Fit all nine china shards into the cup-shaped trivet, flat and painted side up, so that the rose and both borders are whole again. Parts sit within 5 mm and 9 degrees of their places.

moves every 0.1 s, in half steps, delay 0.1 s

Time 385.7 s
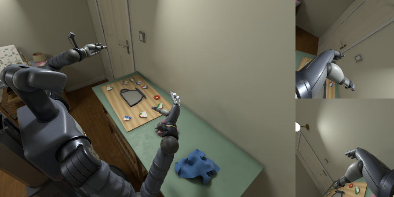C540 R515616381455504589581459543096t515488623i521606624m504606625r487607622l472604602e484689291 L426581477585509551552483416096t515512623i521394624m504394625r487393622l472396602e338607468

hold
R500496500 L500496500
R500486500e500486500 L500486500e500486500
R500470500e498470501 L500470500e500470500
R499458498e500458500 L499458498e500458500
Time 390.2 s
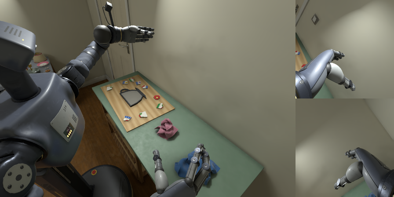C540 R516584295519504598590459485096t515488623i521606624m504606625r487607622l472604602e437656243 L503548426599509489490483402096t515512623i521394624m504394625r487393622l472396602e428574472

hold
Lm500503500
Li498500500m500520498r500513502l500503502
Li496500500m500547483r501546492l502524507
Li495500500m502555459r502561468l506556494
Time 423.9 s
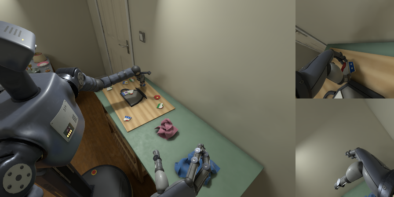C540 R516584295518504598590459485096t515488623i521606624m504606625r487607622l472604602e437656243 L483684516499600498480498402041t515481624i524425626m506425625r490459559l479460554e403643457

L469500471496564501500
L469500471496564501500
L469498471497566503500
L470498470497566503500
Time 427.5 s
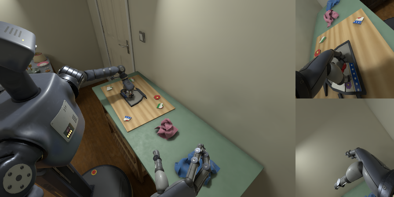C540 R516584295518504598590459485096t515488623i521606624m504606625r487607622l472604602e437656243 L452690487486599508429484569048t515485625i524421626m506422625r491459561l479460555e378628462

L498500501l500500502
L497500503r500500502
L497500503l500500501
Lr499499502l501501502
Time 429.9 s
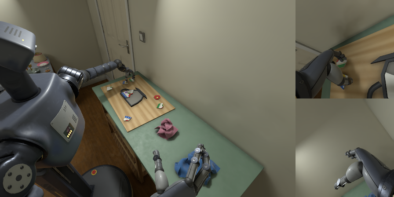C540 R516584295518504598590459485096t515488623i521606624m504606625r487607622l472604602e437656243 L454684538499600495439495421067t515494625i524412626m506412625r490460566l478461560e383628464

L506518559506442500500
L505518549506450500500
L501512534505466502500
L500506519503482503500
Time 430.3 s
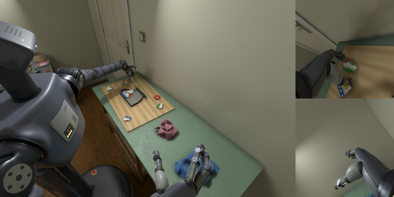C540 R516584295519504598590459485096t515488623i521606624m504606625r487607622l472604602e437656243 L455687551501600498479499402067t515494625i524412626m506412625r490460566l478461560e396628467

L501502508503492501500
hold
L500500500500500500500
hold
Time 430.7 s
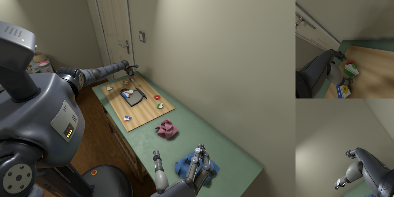C540 R516584295518504598590459485096t515488623i521606624m504606625r487607622l472604602e437656243 L455688553500600500487500401067t515494625i524412626m506412625r490460566l478461560e400628467

L500500500
L500502500
L499512498
L499522498
L500524500
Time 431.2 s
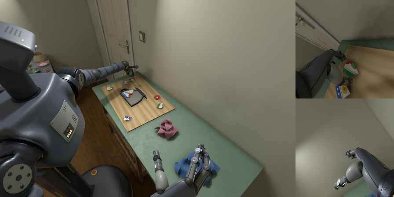C540 R516584295518504598590459485096t515488623i521606624m504606625r487607622l472604602e437656243 L455690553500600500487500401067t515494625i524412626m506412625r490460566l478461560e401628467

L500520500t500497500i500502500m500504500
L500516500i500503500
L500512500t500495500i500507500m500505500
Lt500496500i500509500m500505500
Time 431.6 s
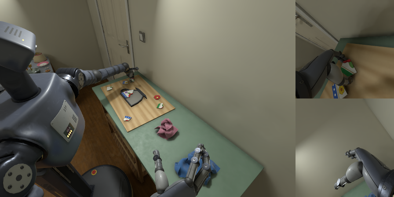C540 R516584295518504598590459485096t515488623i521606624m504606625r487607622l472604602e437656243 L455694553500600500487500401062t515492625i524414626m506415625r490460566l478461560e403630466

L499504498t500496500i500503500m500505500
Lt500501500m500505500
Lt500498500i499502500m500501500
Lt500494500i499503500m500501500r500500498l501499498
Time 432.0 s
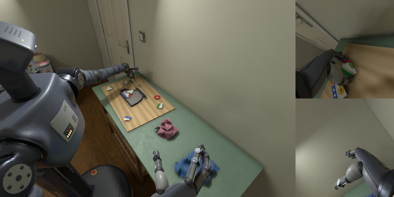C540 R516584295518504598590459485096t515488623i521606624m504606625r487607622l472604602e437656243 L455694553500600500487500401056t515490625i524418626m506418625r490460566l478461560e403630466

Lr500500497
Li500504499m500502499l501500497
L499502498r500500497l500500498
Lr500500497l500500498
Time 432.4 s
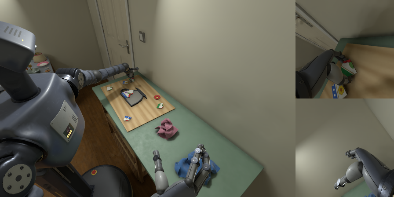C540 R516584295518504598590459485096t515488623i521606624m504606625r487607622l472604602e437656243 L455694553500600500487500401055t515489625i524419626m506419625r490460563l479460557e403630466

L498498501l500500498
L498492501
L500486500m500502500r500499498l500499498
L502474499
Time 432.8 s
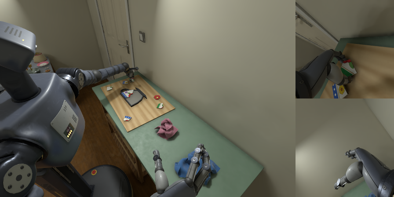C540 R516584295518504598590459485096t515488623i521606624m504606625r487607622l472604602e437656243 L455693553500600500487500401055t515489625i524419625m506419625r490460560l478460555e403630466

L501468497500504500500
L501464491500514500500
L503468484500526500500
L506476475498542501500
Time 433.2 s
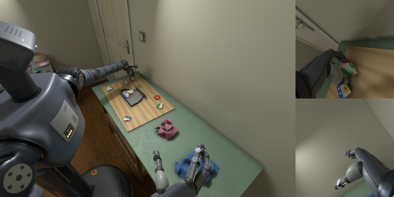C540 R516584295518504598590459485096t515488623i521606624m504606625r487607622l472604602e437656243 L455687552500600500480500402055t515489625i524419625m506419625r490459559l478459553e399628467

L509486465498556501500
L511494460498564501500
L511498460498566501500
L511498460498566501500
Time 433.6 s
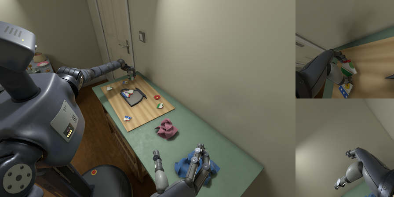C540 R516584295518504598590459485096t515488623i521606624m504606625r487607622l472604602e437656243 L457684544499600499442498418055t515489625i524419625m506419625r490459559l478459553e391627467

L511500458498568501500
L511500458500568500500
L511500458500568500500
L511498458498568501500
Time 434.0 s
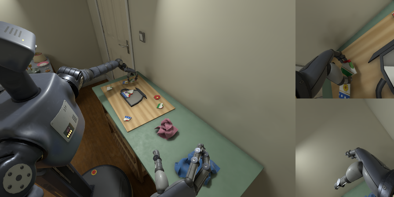C540 R516584295518504598590459485096t515488623i521606624m504606625r487607622l472604602e437656243 L459684536498600499410498456055t515489625i524419625m506419625r490459559l478459553e389627466

L513498457498568501500
L513500459500568500500
L511500458501568502500
L511498458501568502500
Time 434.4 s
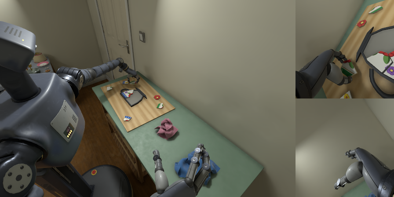C540 R516584295518504598590459485096t515488623i521606624m504606625r487607622l472604602e437656243 L462684527497600500400497505055t515489625i524419625m506419625r490459559l478459553e394627467

L511498458501568502500
L511500458499568503500
L511500458499568503500
L511498458500568500500
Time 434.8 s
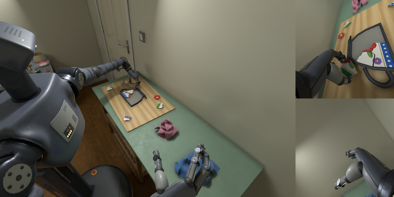C540 R516584295519504598590459485096t515488623i521606624m504606625r487607622l472604602e437656243 L464684518496600502415495553055t515489625i524419625m506419625r490459559l478459553e402624469

L511498458500566500500
L511500458501566502500t501494499i499504500r500499500
L511504458503568501500
L511506458502568499500
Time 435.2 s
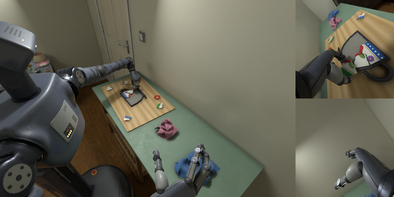C540 R516584295519504598590459485096t515488623i521606624m504606625r487607622l472604602e437656243 L467684509497600505451494587055t515489624i524419625m506419625r490458559l478459553e412623469

L509508459500564500500
L508510463501558502500
L508512468501550502500
L505510479500534500500
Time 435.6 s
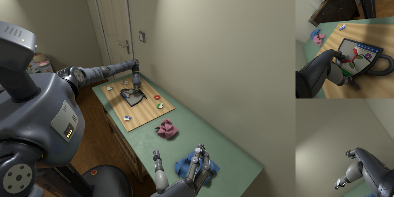C540 R516584295518504598590459485096t515488623i521606624m504606625r487607622l472604602e437656243 L469686501499600507496493600055t515489624i524419625m506419625r490458559l478459553e418624468

L502506489500518500500
L501502496
L499500498
hold
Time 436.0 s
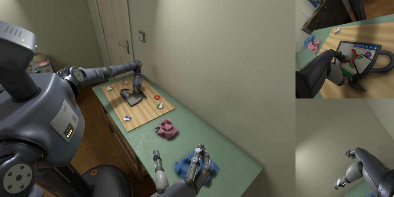C540 R516584295518504598590459485096t515488623i521606624m504606625r487607622l472604602e437656243 L469688498500600507508493599055t515489624i524419625m506419625r490458559l478459553e420625467

hold
L500502500
L498504501499498498500
L498508501
L498510501
L500510500
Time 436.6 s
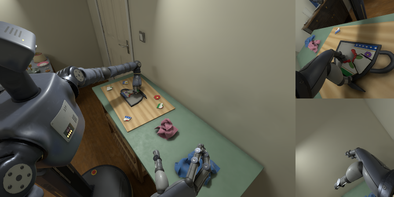C540 R516584295518504598590459485096t515488623i521606624m504606625r487607622l472604602e437656243 L469689498501600507507493600055t515489624i524419625m506419625r490458559l478459553e420625467

L500508500
L501506502
L499504503
hold
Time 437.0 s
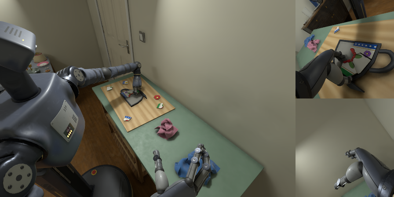C540 R516584295518504598590459485096t515488623i521606624m504606625r487607622l472604602e437656243 L469691499501600507507493600055t515489624i524419625m506419625r490458559l478459553e421626466

Lt500496500i500503500
Lt500499500i500501500m500501500
Lt500501500i500499500m500499500
Lt500502500i500498500m500498500
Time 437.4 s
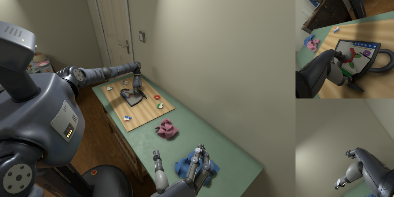C540 R516584295518504598590459485096t515488623i521606624m504606625r487607622l472604602e437656243 L469691499501600507507493600055t515489624i524419625m506419625r490458559l478459553e421626466

Lt500503500i500497500m500497500
Lt500502500r500500501l500500501
Lm500498500r500502503l501501502
Lr500502503l501502503
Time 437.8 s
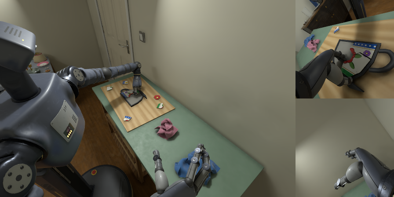C540 R516584295518504598590459485096t515488623i521606624m504606625r487607622l472604602e437656243 L469691499501600507507493600061t515492624i524416625m506416625r490458559l478459554e421626466

Lr500502503l501502503
L501494502r500500502
L500488500t500499500r500500502l500500502
L501480497500494500500r500500502
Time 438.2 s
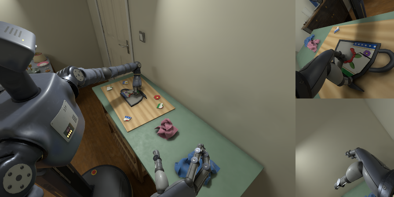C540 R516584295518504598590459485096t515488623i521606624m504606625r487607622l472604602e437656243 L469690499501600507507493600061t515492624i524416625m506415625r490460563l479462557e421626466

L505476496500488500500t500498500r500500503l500499502
L512474492498474501500t501494500i499503500m500502500r500499501l500499500e479492507
L520476484498458501500t500499500i499500500m500500501r500500501l500500501
L526482478500444500500i500501500m500501500
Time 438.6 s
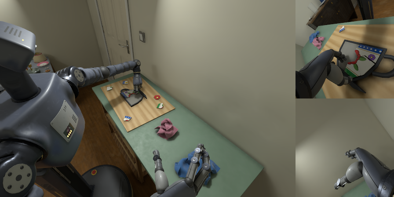C540 R516584295518504598590459485096t515488623i521606624m504606625r487607622l472604602e437656243 L471685498500600506493494600057t515488624i524417625m506416625r490460565l478461559e418625468

L527490475500438500500
L529494475497434499500
L531498474497432499500
L531500474497432499500
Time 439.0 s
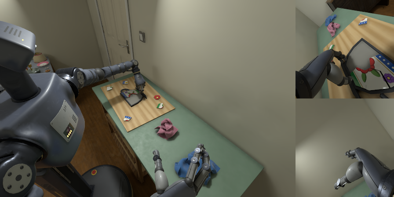C540 R516584295518504598590459485096t515488623i521606624m504606625r487607622l472604602e437656243 L477683492497600505449495586058t515490624i524417625m506417625r490460566l478461559e408627467

L529500475499434498500
L529500475499434498500
L531500474499432498500
L531500474499432498500
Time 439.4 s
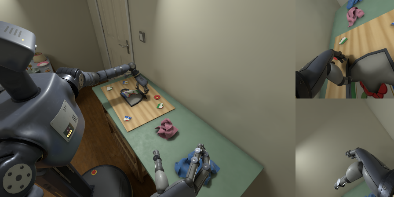C540 R516584295518504598590459485096t515488623i521606624m504606625r487607622l472604602e437656243 L484683487496600503414495551058t515490624i524417625m506417625r490460566l478461559e399633464

L531500474500432500500
L529500475500434500500
L531500474499434498500
L531502472499432498500
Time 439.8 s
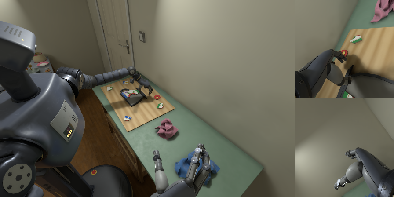C540 R516584295518504598590459485096t515488623i521606624m504606625r487607622l472604602e437656243 L490683481496600501400496503058t515490624i524417625m506417625r490460566l478461559e394638460

L531500474499432498500
L529500475500432500500e534546463
L529500475500432500500
L532498476501432497500
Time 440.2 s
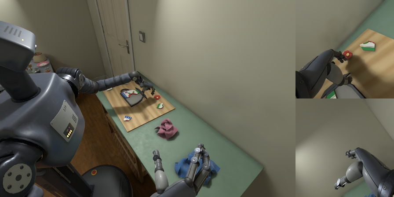C540 R515584295518504598590459485096t515488623i521606624m504606625r487607622l472604602e437656243 L497683476497600498411497455058t515490624i524417625m506417625r490460566l478461559e397646454

L532500476502432499500
L531500474502432499500
L531500474502434499500
L531500474502434499500
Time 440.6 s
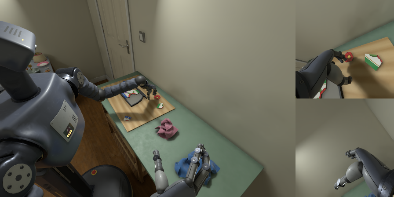C540 R516584295519504598590459485096t515488623i521606624m504606625r487607622l472604602e437656243 L504683470499600498444498417058t515490624i524417625m506417625r490460566l478461559e410655444

L531500474503432501500
L529500475503432501500
L529500475501434502500
L531502474500434500500
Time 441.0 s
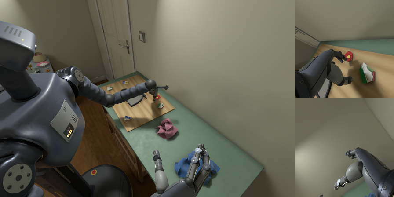C540 R516584295519504598590459485096t515488623i521606624m504606625r487607622l472604602e437656243 L510683465500600499491499400058t515490624i524417625m506417625r490460566l478461559e428658432

L531504474502434499500
L531510474503434501500
L529514475501436502500
L526516478501442502500
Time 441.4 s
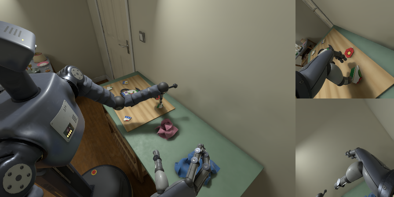C540 R516584295519504598590459485096t515488623i521606624m504606625r487607622l472604602e437656243 L517685459500600500539500408058t515490624i524417625m506417625r490460566l478461559e447654421

L521516482502452499500
L513512489500472500500
hold
L498500501500500500500
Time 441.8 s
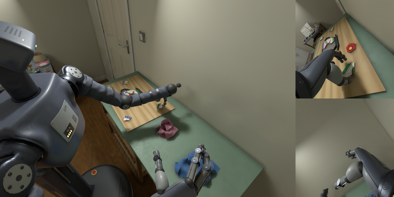C540 R516584295519504598590459485096t515488623i521606624m504606625r487607622l472604602e437656243 L521687456500600500564500423058t515490624i524417625m506417625r490460566l478461559e460647414

hold
hold
L504504499500494500500
L505506496500490500500
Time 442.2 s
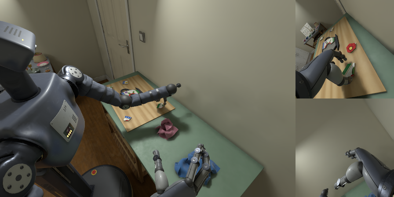C540 R516584295518504598590459485096t515488623i521606624m504606625r487607622l472604602e437656243 L521687456500600500564500423058t515490624i524417625m506417625r490460566l478461559e460647414

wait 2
L500500500
hold
L500502500
L499512503500498500500
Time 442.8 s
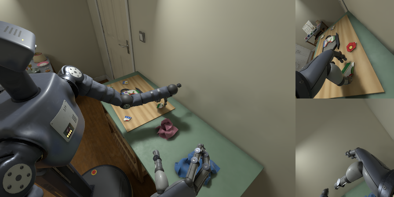C540 R516584295518504598590459485096t515488623i521606624m504606625r487607622l472604602e437656243 L521688455500600500567500426058t515490624i524417625m506417625r490460566l478461559e461645414

L497522503
L499522503
L500520500t500496500i500503500m500504500
L500516500t500495500i500502500m500502500
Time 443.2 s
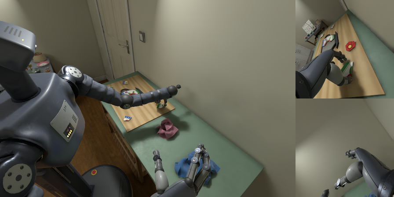C540 R516584295518504598590459485096t515488623i521606624m504606625r487607622l472604602e437656243 L521691456500600500568500426058t515490624i524417625m506417625r490460566l478461559e461645414

L500512500t500497500i500503500m500502500
Lt500495500i500505500m500505500
hold
Lt500496500i500505500m500505500
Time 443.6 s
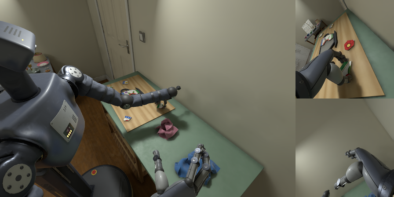C540 R515584295518504598590459485096t515488623i521606624m504606625r487607622l472604602e437656243 L521694456500600500568500426050t515486624i524420625m506420625r490460566l478461559e461645414

Lt500501500i500505500m500499500
Lt500497500i500501500m500501500
Lt501494500i499502500m500502500r500500498l501499498
Lr500500497
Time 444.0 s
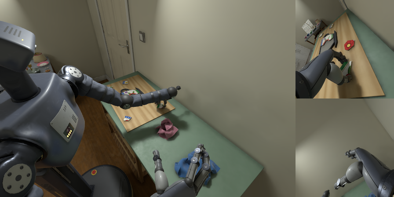C540 R515584295518504598590459485096t515488623i521606624m504606625r487607622l472604602e437656243 L521694456500600500568500426047t515485624i524423626m506422625r490460566l478461559e461645414

L500500500t501493499i499503499m500503499r500500497l501500497
Li500504499m500504499r500500497l500500498
L500498500t500494499r500500497l500500498
L500492500l500500498
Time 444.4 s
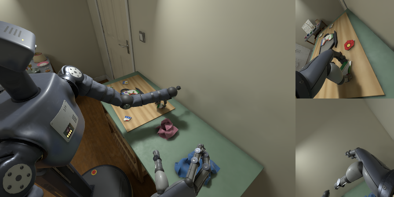C540 R516584295518504598590459485096t515488623i521606624m504606625r487607622l472604602e437656243 L521694456500600500568500426045t515483624i524423625m506423625r490460563l479461556e461645414

L500484500
L498474501r500499499l500499498
L496468501500502500500
L490466508500512500500e480514516
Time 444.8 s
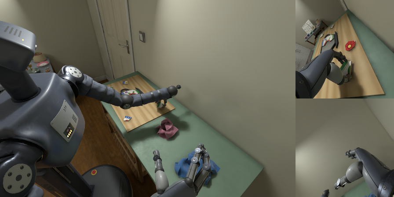C540 R516584295518504598590459485096t515488623i521606624m504606625r487607622l472604602e437656243 L521691456500600500568500426045t515484624i524424625m506423625r490460560l479460554e461645414

L481470513500526500500r499499499e464526523
L471478519503540501500e442538529
L464486523503550501500
L459494527503558501500
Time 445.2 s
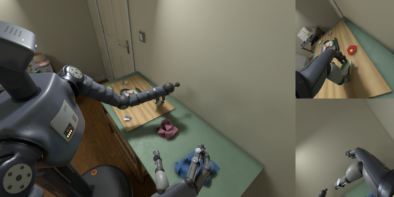C540 R516584295518504598590459485096t515488623i521606624m504606625r487607622l472604602e437656243 L519685458500600500557500418045t515484624i524424625m506423625r490459559l479459553e454650418

L456498530500562500500
L456500530500562500500
L456500530502562499500
L454500531502562499500e395506556
